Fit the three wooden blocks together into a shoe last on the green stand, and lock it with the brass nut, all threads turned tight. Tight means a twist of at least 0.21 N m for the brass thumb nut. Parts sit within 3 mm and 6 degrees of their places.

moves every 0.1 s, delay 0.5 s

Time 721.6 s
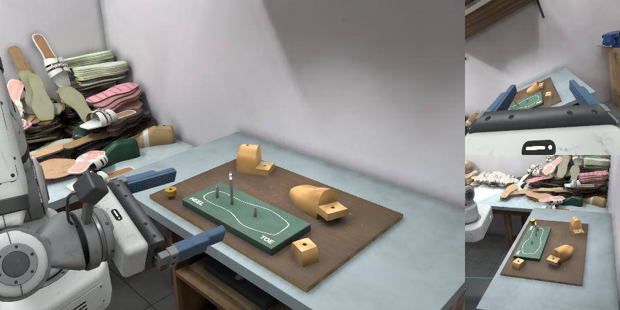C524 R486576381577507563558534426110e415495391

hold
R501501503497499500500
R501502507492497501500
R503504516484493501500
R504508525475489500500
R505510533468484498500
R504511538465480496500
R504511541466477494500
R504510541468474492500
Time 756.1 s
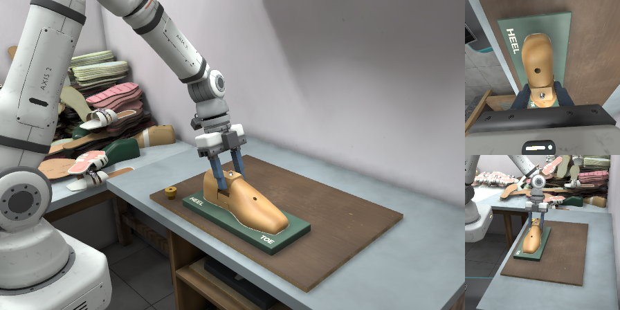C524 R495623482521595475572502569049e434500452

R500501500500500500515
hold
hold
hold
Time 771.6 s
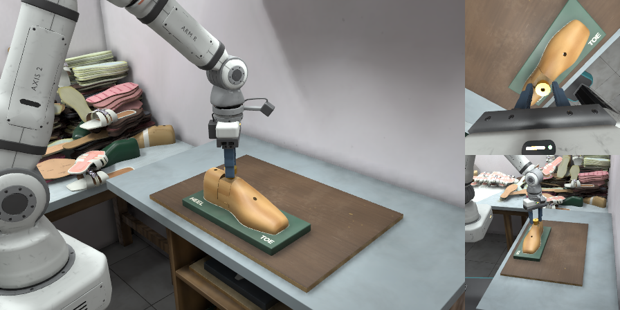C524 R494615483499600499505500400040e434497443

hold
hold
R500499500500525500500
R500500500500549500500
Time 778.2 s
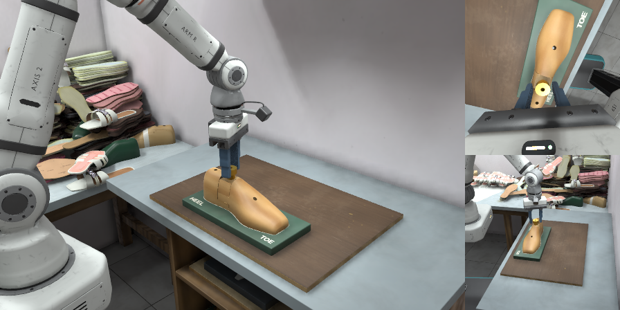C524 R494615483499600499480499402040e434498443

R500500500
hold
hold
hold
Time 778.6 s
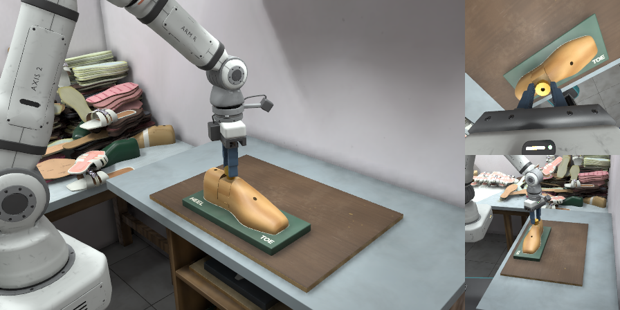C524 R494615483499600499530500405029e434498443

R500500500500524500500
R500500500500548500500
R500500500500559500500
R500500500500559500500
R500500500500559500500
R500500501500560500500
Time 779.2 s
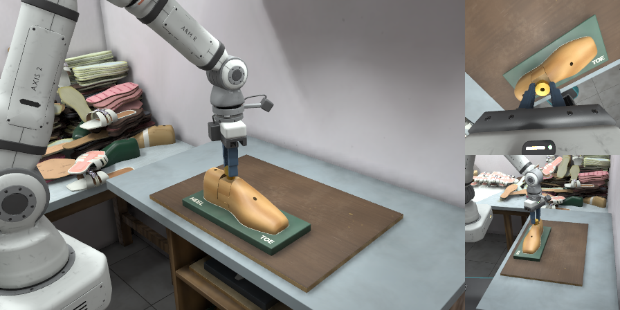C524 R494615483499600499518499402029e434498443

R500500501500560500500
R500500501500560500500
R500500501500560500500
R500500501500560500500
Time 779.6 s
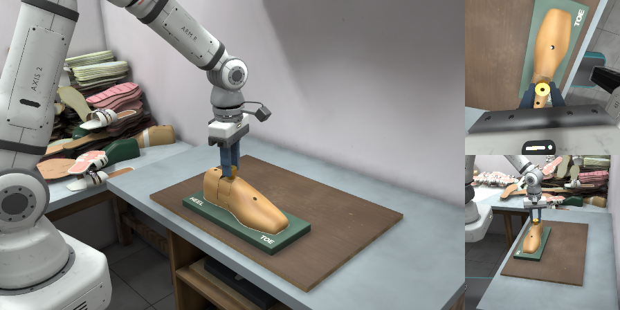C524 R494615483499600500438499422029e434498443

R500500501500560500500
R500500501500559500500
R500500501500559500500
R500500501500560500500
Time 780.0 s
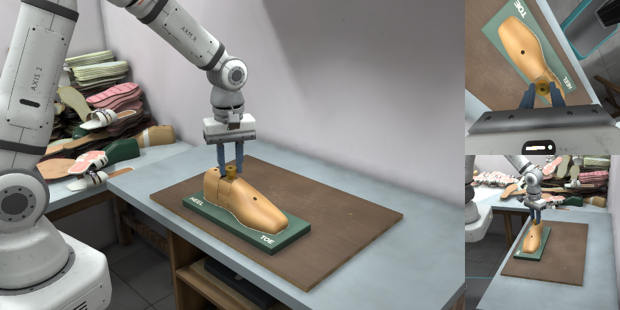C524 R494615483499600500400499497029e434497443

R501500500500560500500
R501500500500560500500
R501500500500560500500
R501500500500560500500
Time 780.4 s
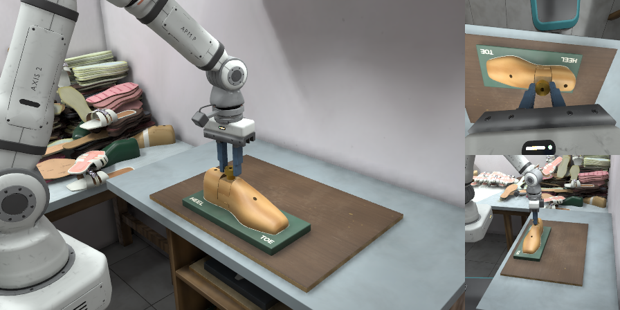C524 R494615483499600500433499574029e434497443

R501500500500560500500
R501500500500559500500
R501500500500559500500
R500500500500560500500
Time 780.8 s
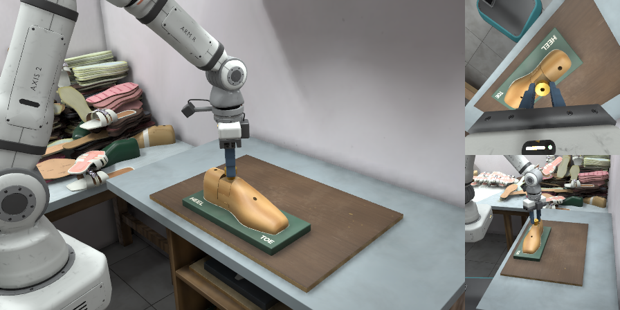C524 R494615483499600500503500600029e434497443

R500500500500560500500
R500500500500560500500
R500500500500560500500
R500500500500557500500
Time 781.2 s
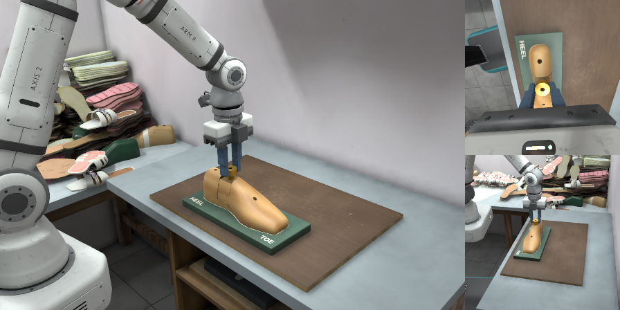C524 R494615483499600500578501563029e434497443

R500500500500542500500
R500500500500526500511
R500500500500512500500
hold
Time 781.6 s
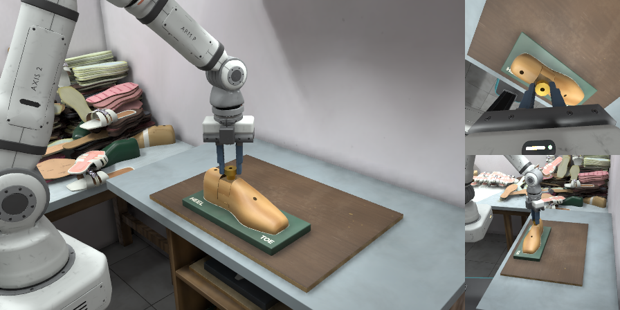C524 R494615483499600499595501470029e434498443

hold
hold
hold
R500500500500477500500
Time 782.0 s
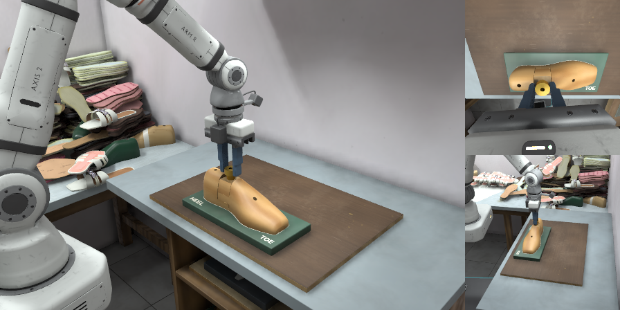C524 R494615483499600499574500433034e434498443

R500500500500454500500
R500500500500444500500
R500500500500443500500
R500500500500443500500
R500500500500443501500
R500500500500443501500
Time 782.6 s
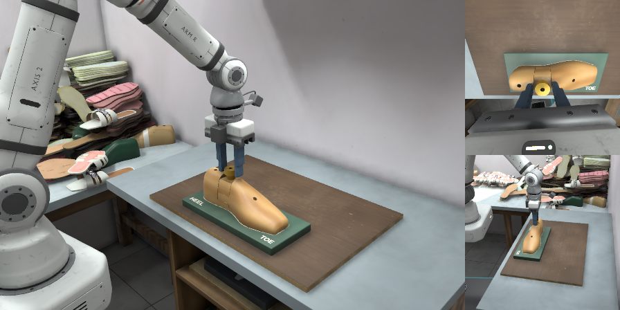C524 R494615483499600499587500450040e434498443

R500500500500443500500
R499500499500443500500
R499499499500443500500
R500499500500443500500
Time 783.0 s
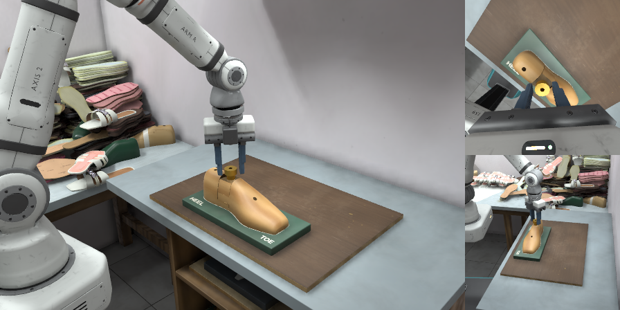C524 R494616483499600499596501530040e434498443

R500500500500443500500
R500500500500443500500
R500500500500443500500
R500500500500443500500
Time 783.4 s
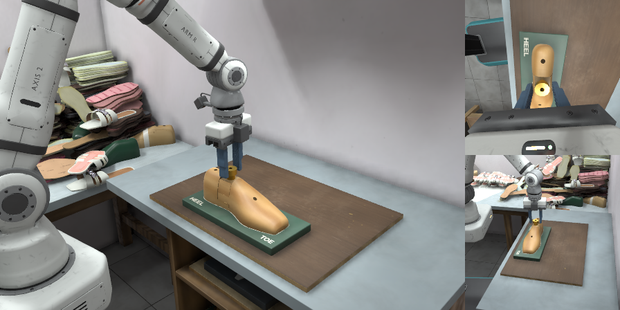C524 R494616483499600499543501591040e434498443

R500500500500444500500
R500500500500444500500
R500499500500443500500
R500499500500443500500
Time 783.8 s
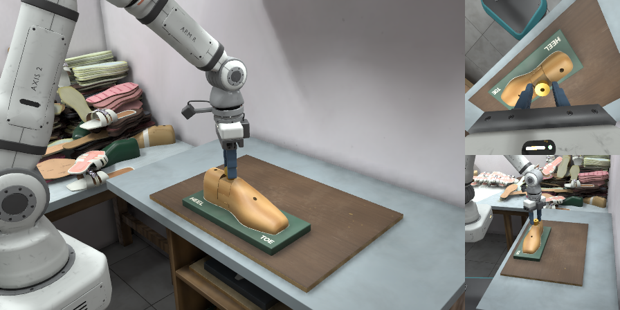C524 R494616483499600499472500596040e434497443

R500500500500443500500
R500500500500443500500
R500500500500443500500
R500500500500443500500
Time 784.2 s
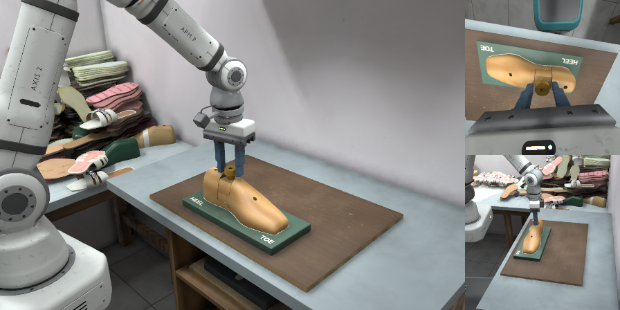C524 R494616483499600500411499545040e434497443

R500500500500443500500
R500500500500443500500
R500500500500443500500
R500500499500443500500
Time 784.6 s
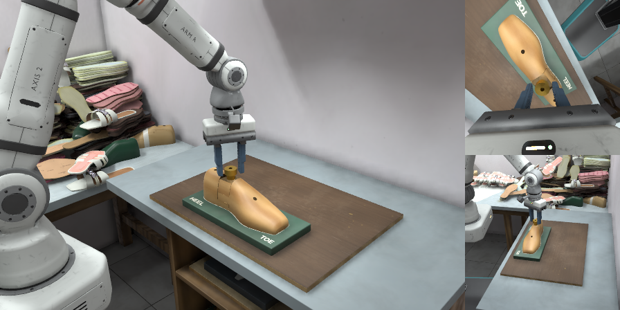C524 R494616483499600500407499464040e434498443

R500500500500447500460
R500500500500466500500
hold
R500500500501498500500
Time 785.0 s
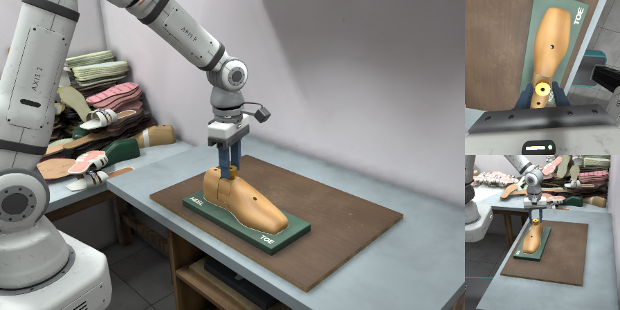C524 R494616483499600499473499404040e434498443

hold
hold
R500500500500525500500
R500500500500549500500
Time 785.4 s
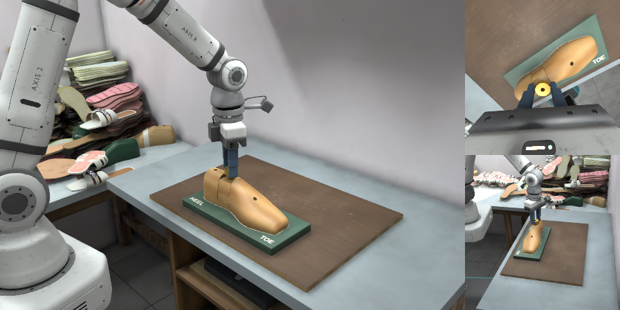C524 R494616483499600499532500405029e434498443

R500500500500559500500
R500500500500560500500
R500500500500560500500
R500500500500560500500
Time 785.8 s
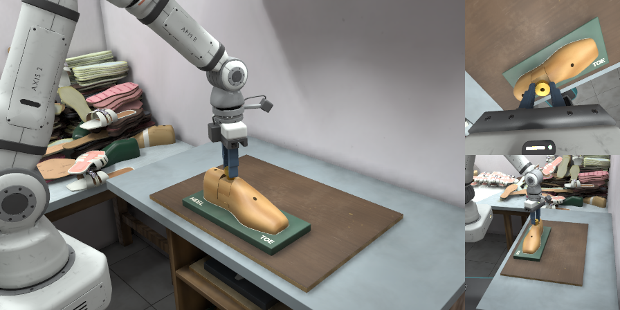C524 R494616483499600499531500405029e434498443

R500500500500560500500
R500500500500560500500
R500500500500560500500
R500500500500561500500
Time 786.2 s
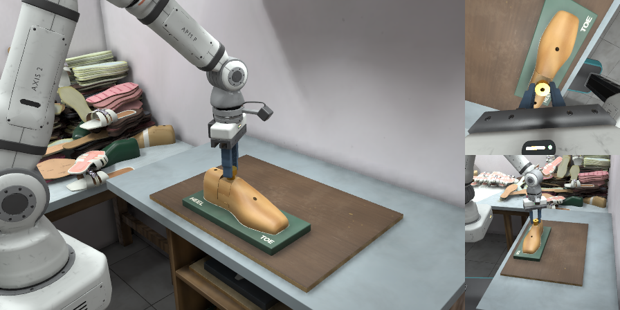C524 R494616483499600500458499409029e434498443

R500500500500561500500
R500500500500560500500
R500500500500560500500
R500500500500560500500
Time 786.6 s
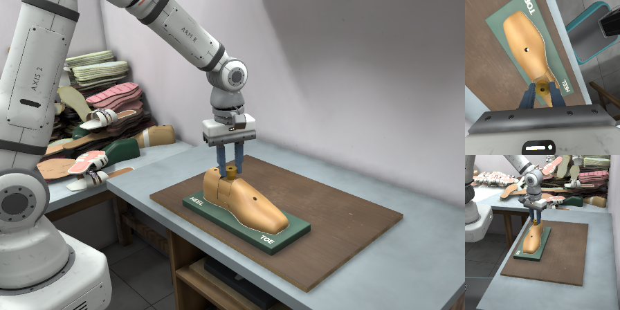C524 R494616483499600500401499484029e434498443

R500500500500560500500
R500500500500560500500
R500500500500560500500
R500500500500560501500
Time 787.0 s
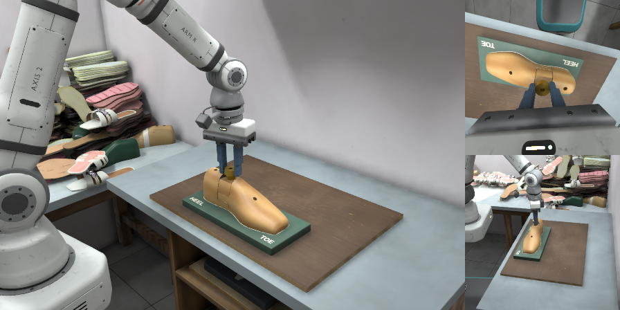C524 R494616483499600500425499566029e434498443

R500500500500560501500
R500500500500561500500
R500500500500561500500
R500500500500560500500
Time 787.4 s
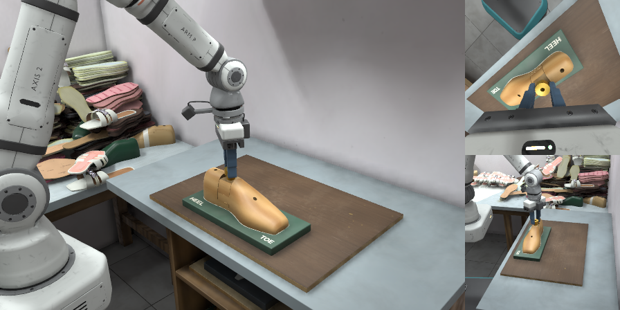C524 R494616483499600500502500600029e434498443

R500500500500560500500
R500500500500560500500
R500500500500560500500
R500500500500557500500
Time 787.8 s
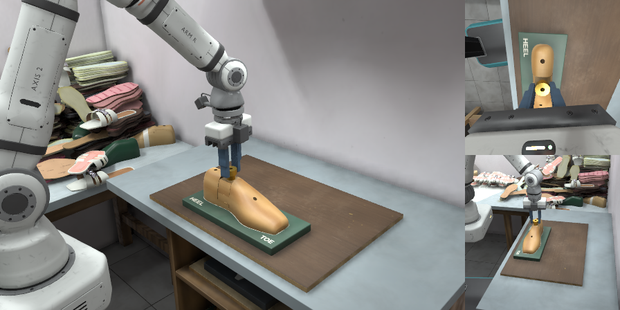C524 R494616483499600500578501562029e434498443

R500500500500543500500
R500500500500526500511
R500500500500512500500
hold
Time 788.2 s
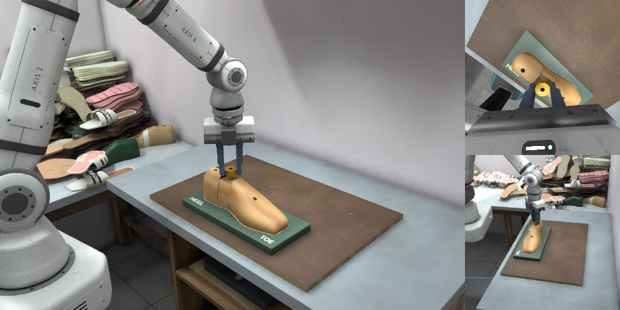C524 R494616483499600500598501481029e434498443

hold
hold
hold
R500499500500478500500
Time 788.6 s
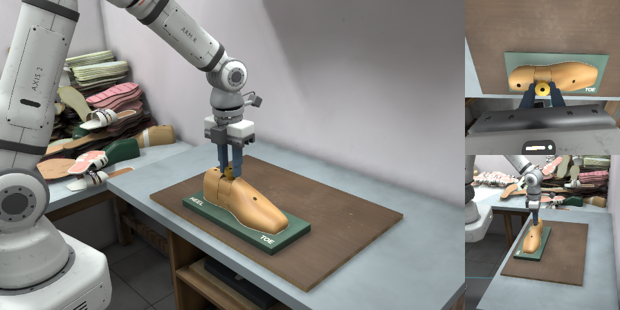C524 R494616483499600500574500433033e434498443

R500499500500456500500
R500500500500446500500
R500500500500445500500
R500500500500445500500
R500500500500445500500
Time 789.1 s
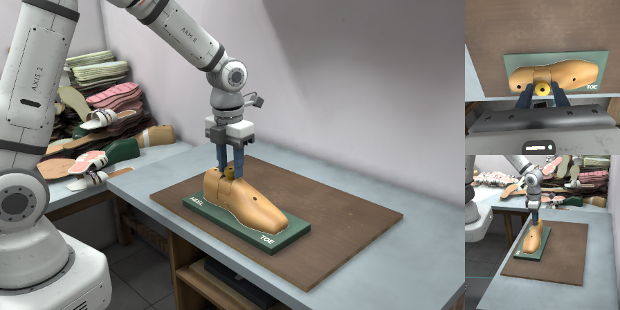C524 R494616483499600500573500432040e434498443

R500500500500445500500
R500500500500445500500
R500499500500446500500
R500499499500446500500
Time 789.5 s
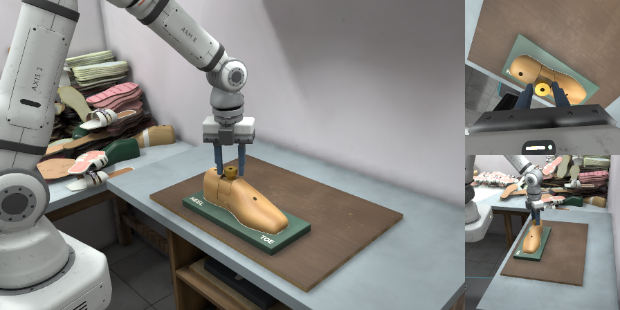C524 R494616483499600499600501506040e434498443

R500500500500445500500
R500500500500445500500
R500500500500445500500
R500500500500445500500
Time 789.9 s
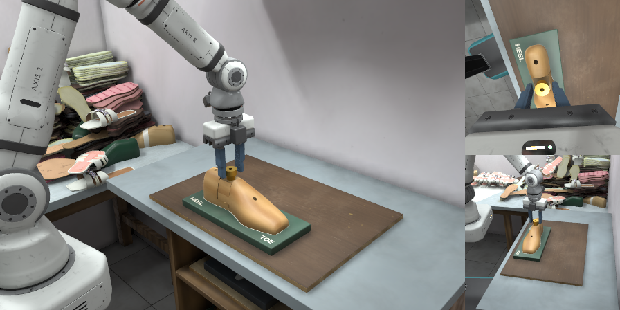C524 R494616483499600500566501575040e434498443

R500500500500446500500
R500500500500449500460
R500500499499467500500
hold
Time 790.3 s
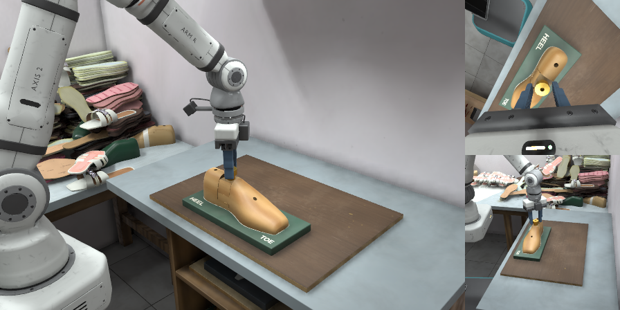C524 R494616483499600500502500600040e434498443

R499500500500498500500
hold
R500499500
hold
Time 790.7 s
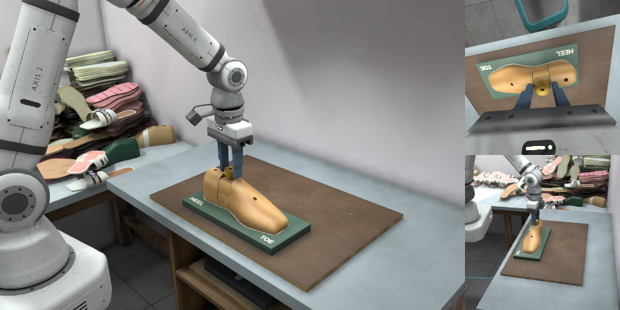C524 R494616483499600500427499568040e434498443

hold
hold
hold
hold
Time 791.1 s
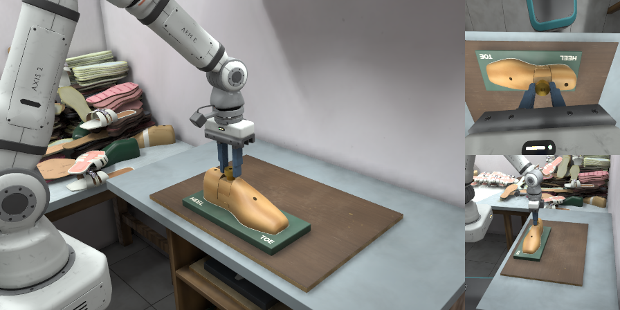C524 R494616483499600499424499565029e434498443

hold
R500499500500521500500
R500499500500541500500
R500499500500550500500
R500499500500550500500
R500499500500551500500
R500499500500551500500
R500499500500550500500
R500499500500550500500
